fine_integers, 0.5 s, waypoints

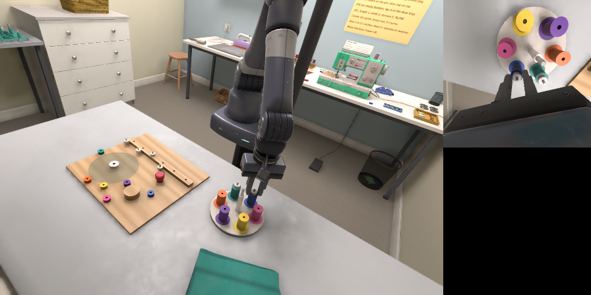R 407 238 67, 0 0 -100, 57 -82 0, 25. Base. Camera 889 354 546, -72 -37 -58, -54 83 14
40731,23850,6668,29927,9448,-93,2524,0,0,0

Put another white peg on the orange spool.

40797,23848,8154,29931,9453,-70,2959,-17,23,0
